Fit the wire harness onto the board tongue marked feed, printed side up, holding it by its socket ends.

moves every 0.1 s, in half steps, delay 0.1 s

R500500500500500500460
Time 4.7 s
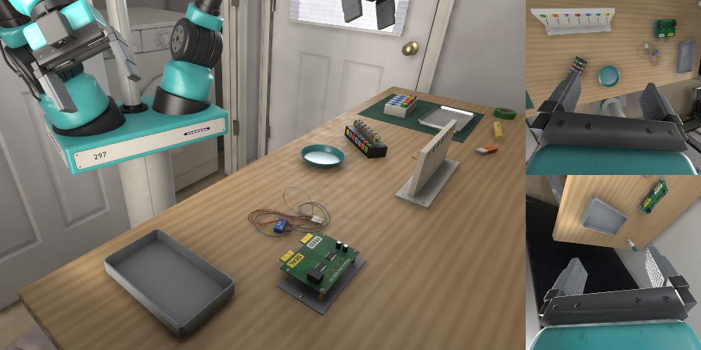C531 R446543374545581463589459520094 L559524446513586451418481446094

R518504501499496502460
R544512501499490506460
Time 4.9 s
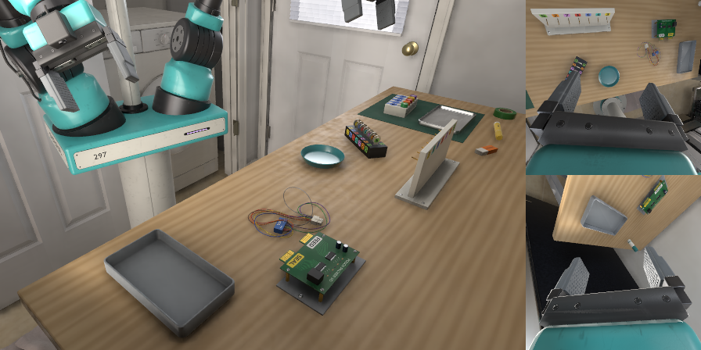C531 R448543374545581464589460522079 L559524446513586451418481446094

R574524500497484512462
R599532499495478516500
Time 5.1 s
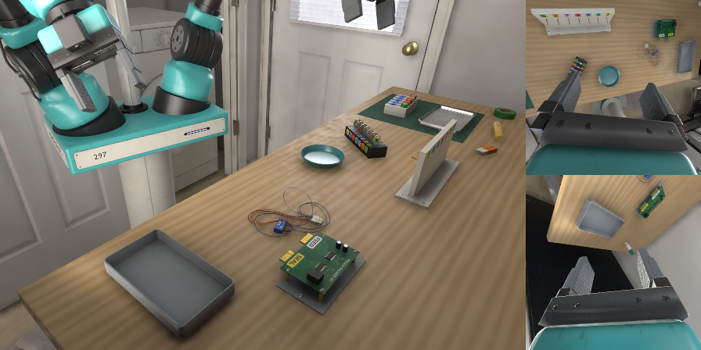C531 R455546374544583466589464527061 L559524446513586451418481446094

R611536502493474515500
R614540501493470515500
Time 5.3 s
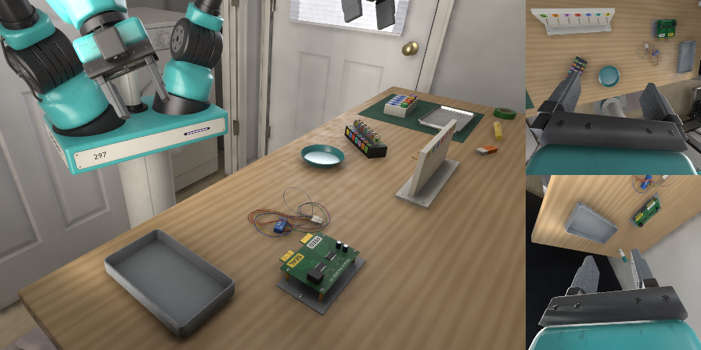C531 R468550374542585468588470537043 L559524446513586451418481446094

R609542500494468517500
R611546502494466517500
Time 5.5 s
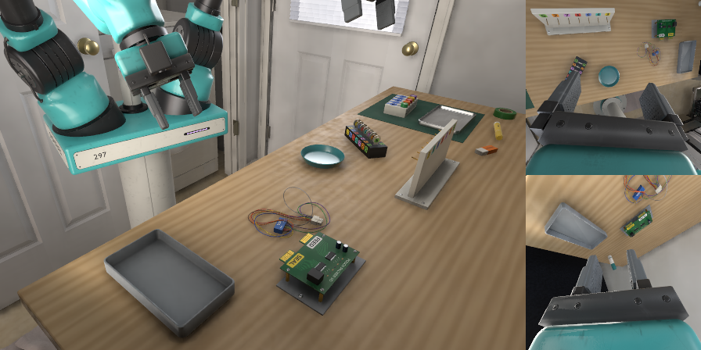C531 R480555374540587471584477548041 L559524446513586451418481446094

R608552502493464515500
R603556499492462514500
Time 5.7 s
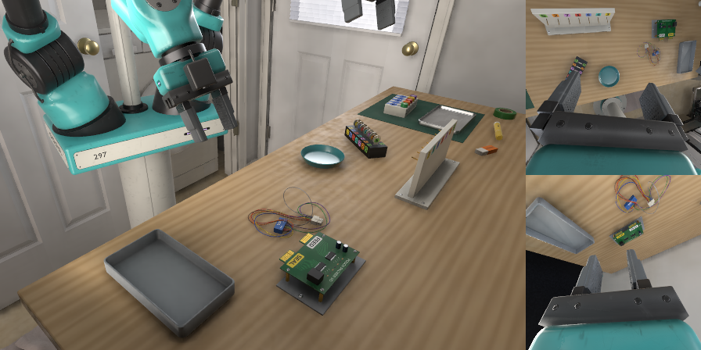C531 R492561375539589475578483560041 L559524446513586451418481446094

R598564500491458515500
R595570501491454515500
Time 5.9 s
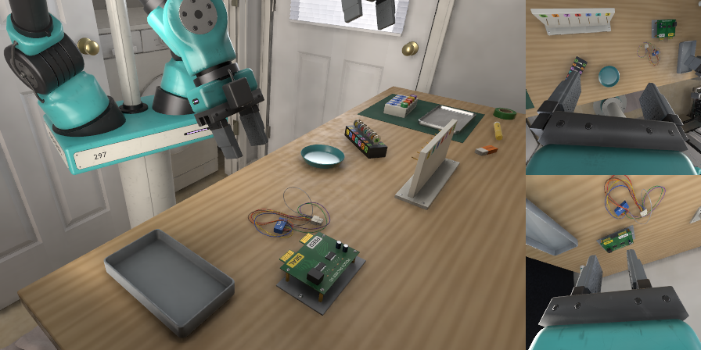C531 R503568375537590478568490572041 L559524446513586451418481446094

R582572500491454511500
R560568501490456508500
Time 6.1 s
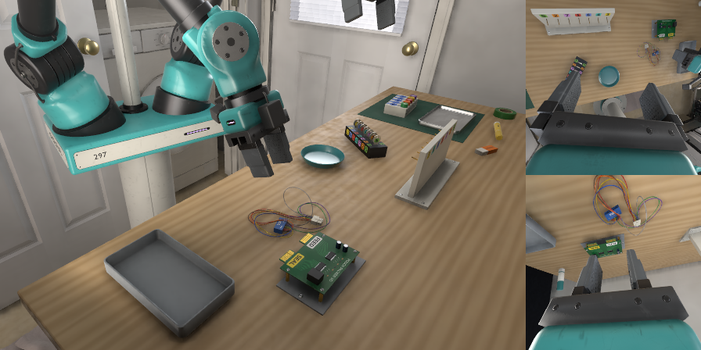C531 R513576375536591482554495584041 L559524446513586451418481446094

R540554499491464507500
R526540499495476504500
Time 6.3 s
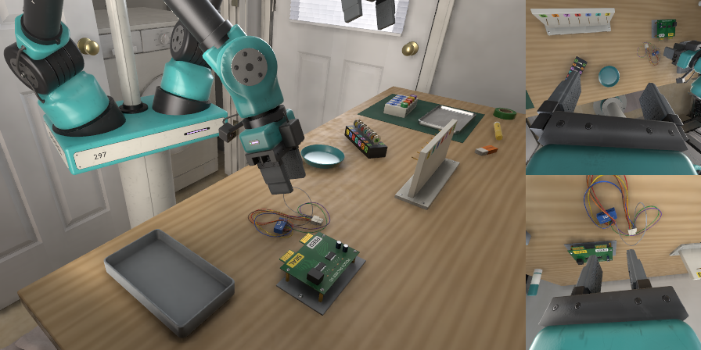C531 R517583375536592485542499591041 L559524446513586451418481446094

R513522498497486501500
R503508499
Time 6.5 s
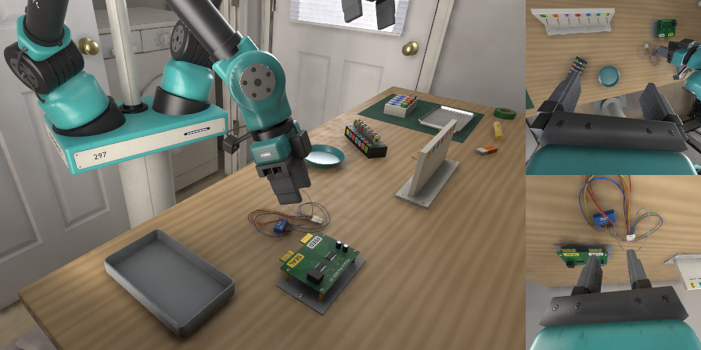C531 R519586375536592486536500593041 L559524446513586451418481446094

R500502500
hold
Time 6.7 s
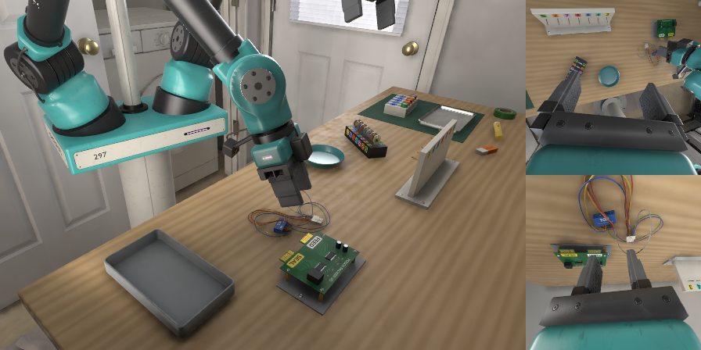C531 R519586375537592486536500593041 L559524446513586451418481446094

R500500500
R496506500
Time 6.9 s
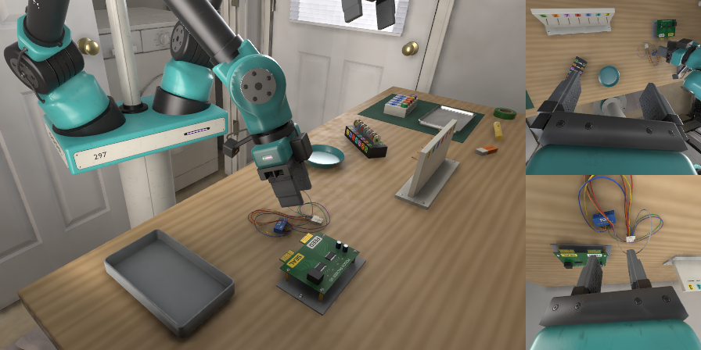C531 R519586375537592486536500593041 L559524446513586451418481446094

R489520498
R489532498
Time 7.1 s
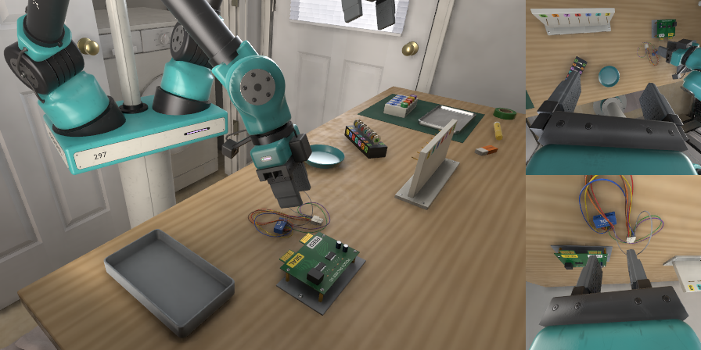C531 R518588375537592486536500593041 L559524446513586451418481446094

R493536500502498501500
R496538500
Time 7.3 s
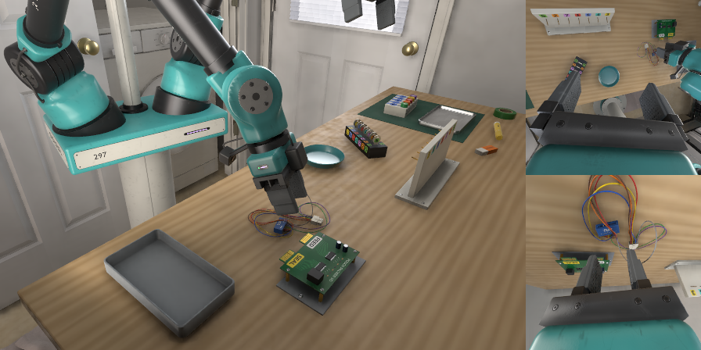C531 R517592375536592486536500593041 L559524446513586451418481446094

R498540499
R497538501
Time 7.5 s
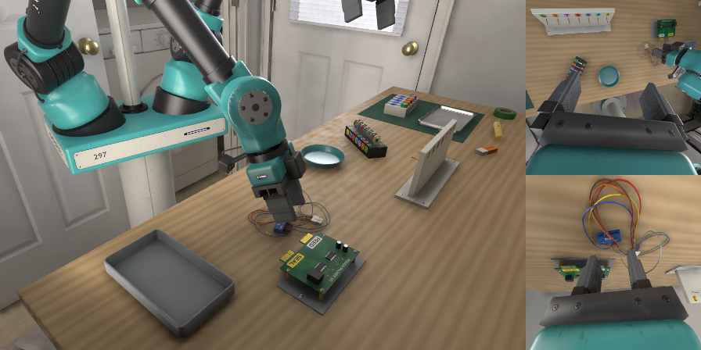C531 R517596375536592487535500594041 L559524446513586451418481446094

R500528500
R500518500
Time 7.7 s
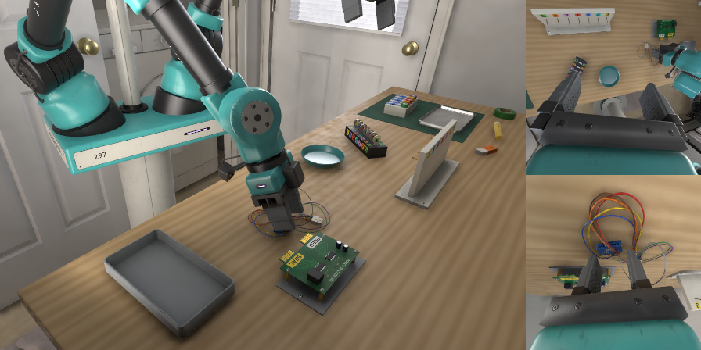C531 R517599375536592487535500594041 L559524446513586451418481446094

R500512500
R500506500
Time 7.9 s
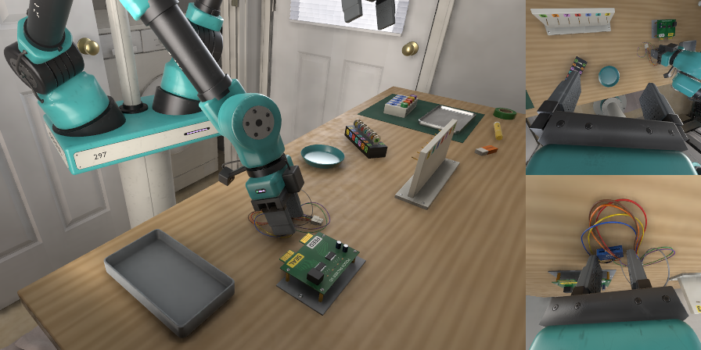C531 R517601375536592487535500594041 L559524446513586451418481446094

hold
R500500500
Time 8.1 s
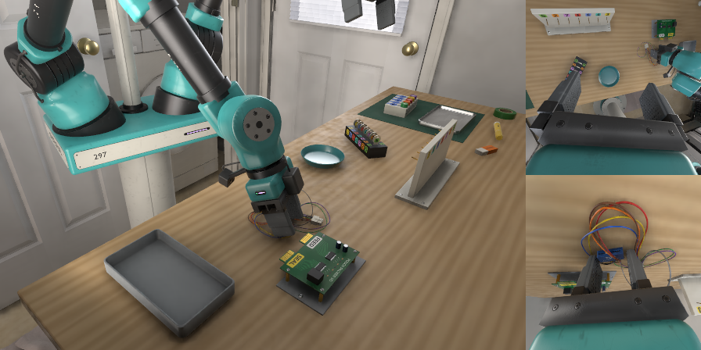C531 R517601375536592487535500594041 L559524446513586451418481446094

R500500500500500500460
hold
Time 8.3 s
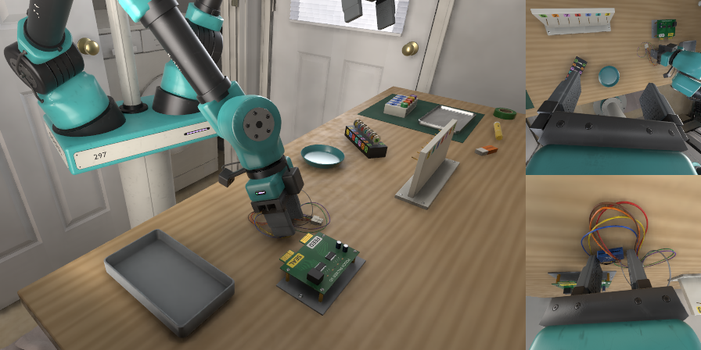C531 R517601375536592487535500594038 L559524446513586451418481446094

hold
hold
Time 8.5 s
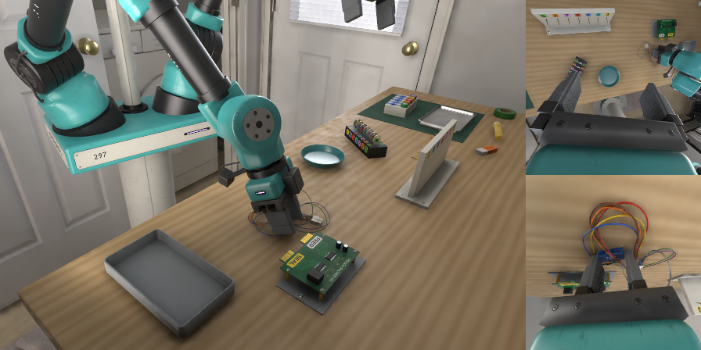C531 R517601375536592487535500594033 L559524446513586451418481446094

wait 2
R500484500498502499500
R498466499499506497500
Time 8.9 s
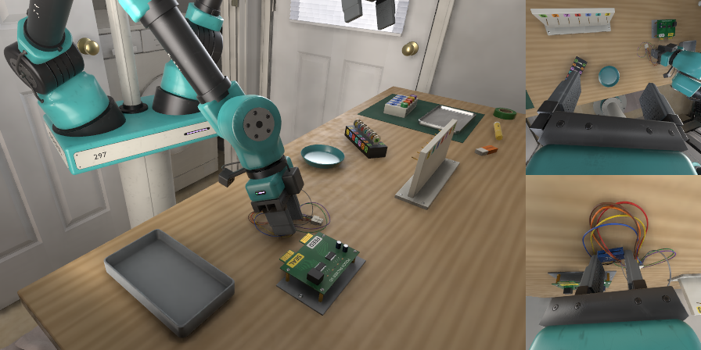C531 R517601375536592486536500593033 L559524446513586451418481446094

R496454495504524498500
R495454490507546500500
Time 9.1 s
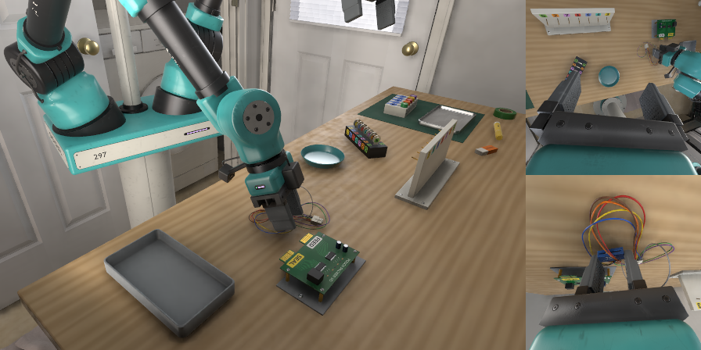C531 R517596375537592485540499592033 L559524446513586451418481446094

R493464489508556502500
R493478489510560503500
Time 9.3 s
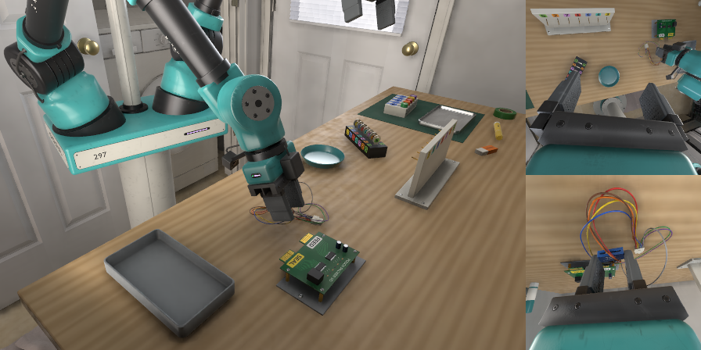C531 R516591374533592481557497582033 L559524446513586451418481446094

R492486490512562503500
R491490492512560503500
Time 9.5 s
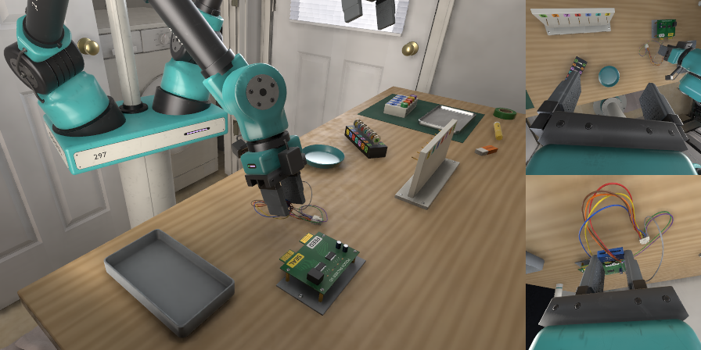C531 R515589372527594477575494566033 L559524446513586451418481446094

R491492492511560502500
R491496492510560503500
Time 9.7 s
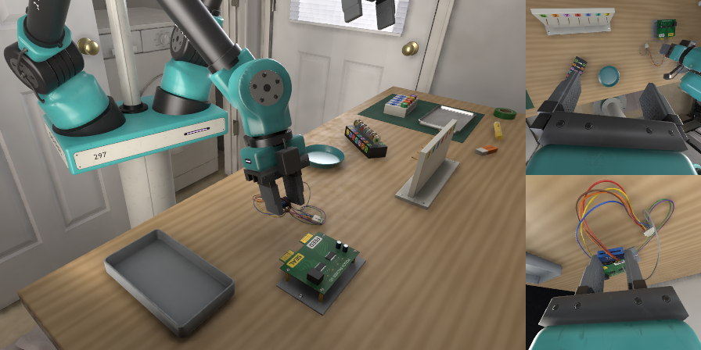C531 R514588372521595476588492547033 L559524446513586451418481446094

R490498494510560503500
R490498497508560502500
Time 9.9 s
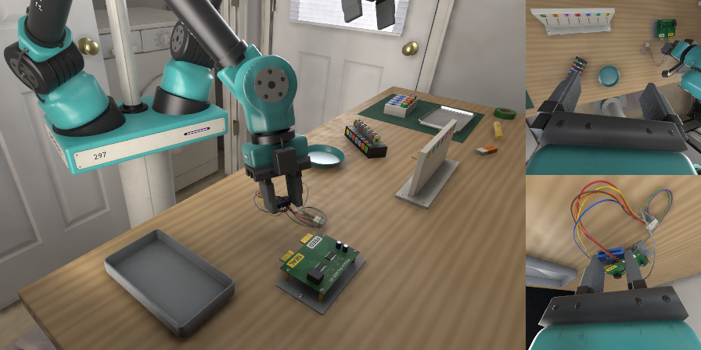C531 R513588371514596476597492525033 L559524446513586451418481446094

R490500497508560502500
R492500498508562502500
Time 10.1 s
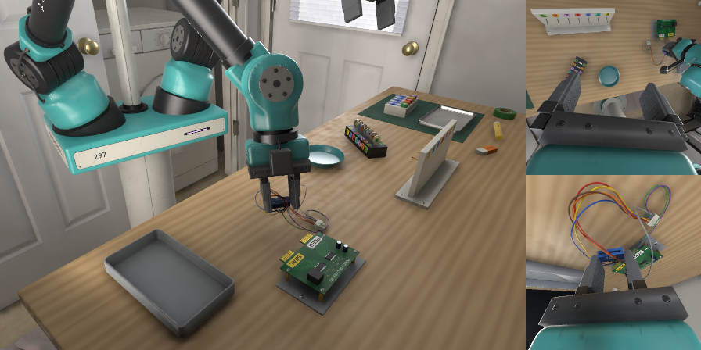C531 R512588370508597476600492502033 L559524446513586451418481446094

R491500499507562504500
R491502499505560503500
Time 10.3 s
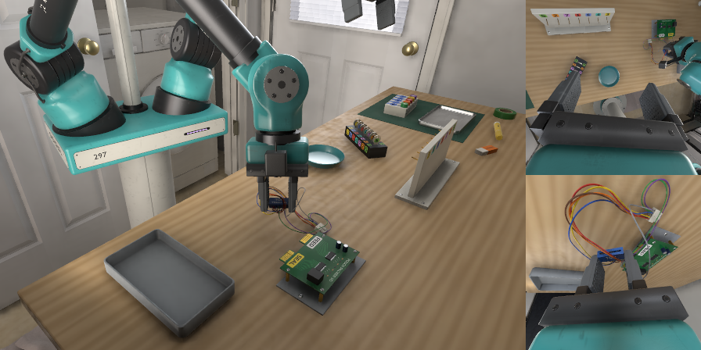C531 R511588370501597478597494477033 L559524446513586451418481446094

R493504500505560503500
R493502500504562505500
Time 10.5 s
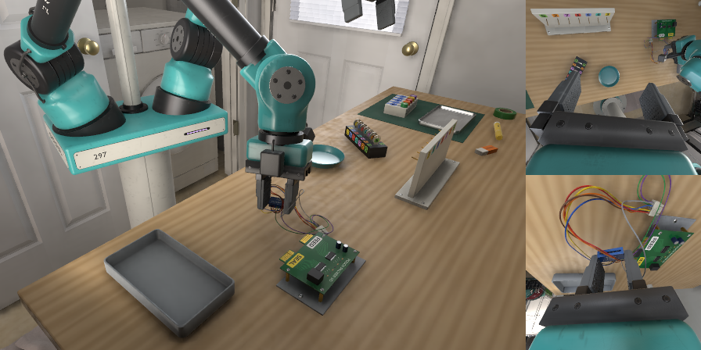C531 R510588370495598480589495455033 L559524446513586451418481446094

R493502503504560505500
R493504503504560505500
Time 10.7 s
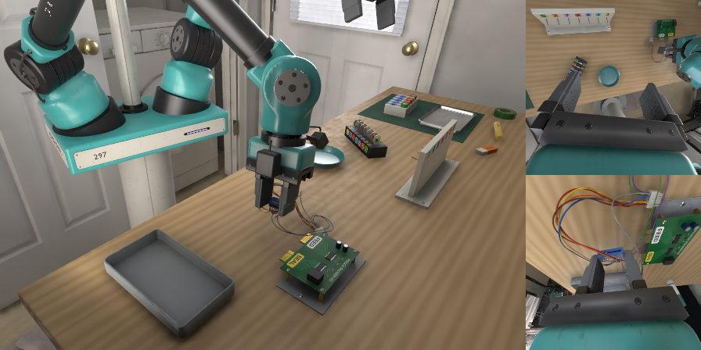C531 R509588370489598483576498435033 L559524446513586451418481446094

R496504502503562507500
R498504503502562508500
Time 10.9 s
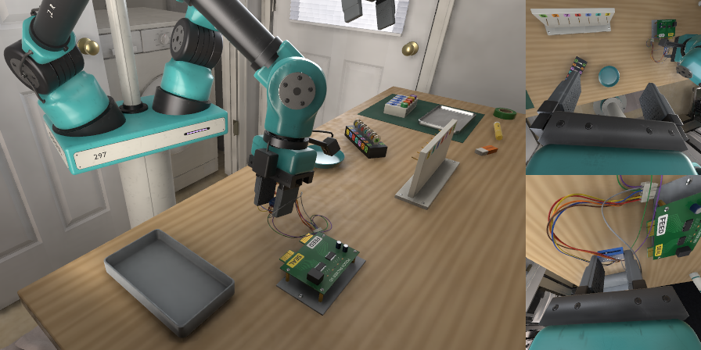C531 R508588370484598488559500419033 L559524446513586451418481446094

R498506503502562508500
R498506503502562508500
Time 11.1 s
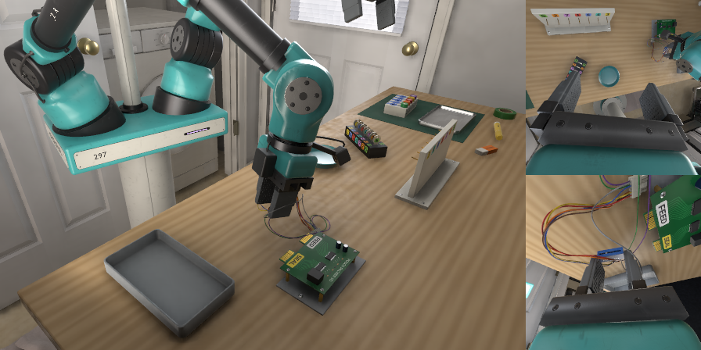C531 R508589371478597493539502408033 L559524446513586451418481446094

R500506504504560509500
R502504504503560511500
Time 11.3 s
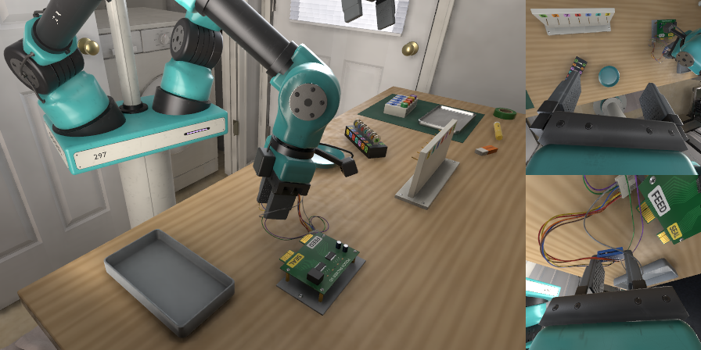C531 R508590371474596499515503401033 L559524446513586451418481446094

R505508503502560513500
R506508501502560513500
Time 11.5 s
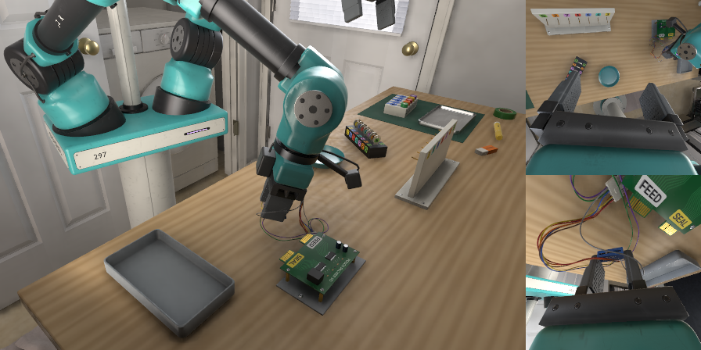C531 R508590372470595506492504400033 L559524446513586451418481446094

R509508501502560513500
R511508497502558513500
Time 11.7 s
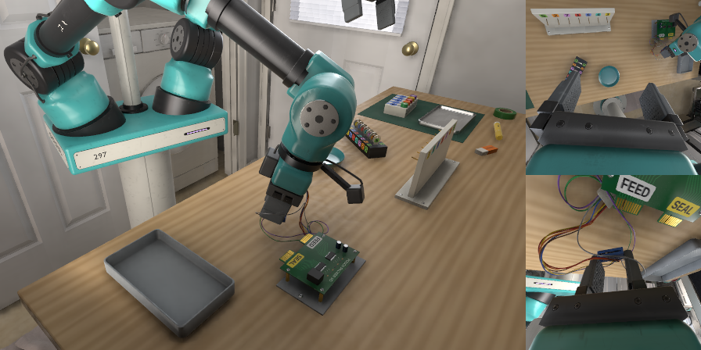C531 R509591372468594514469504405033 L559524446513586451418481446094

R514510497500550512500
R516510493499540509500
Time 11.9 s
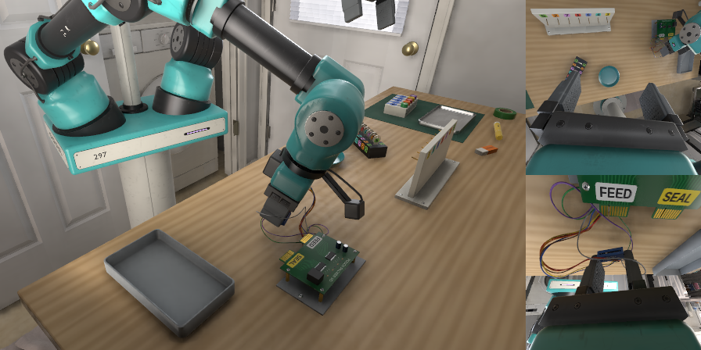C531 R511592372467592521450502414033 L559524446513586451418481446094

R515506490499524502500
R513504489498510499500
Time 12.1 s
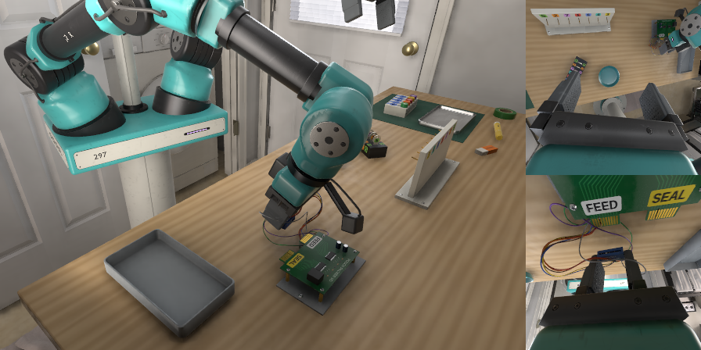C531 R513593371467591525439500421033 L559524446513586451418481446094

R509502493498504499500
R504502498
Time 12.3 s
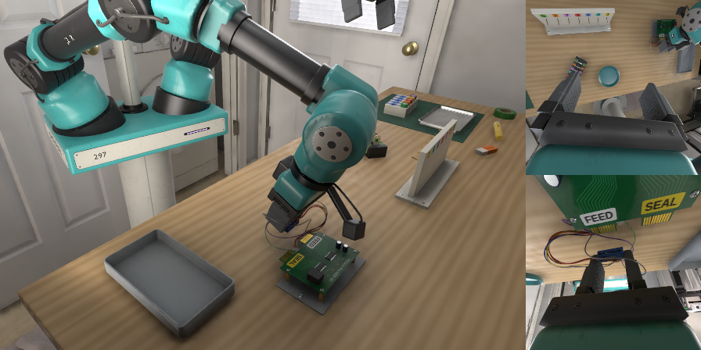C531 R514593370468591525437500423033 L559524446513586451418481446094

hold
hold
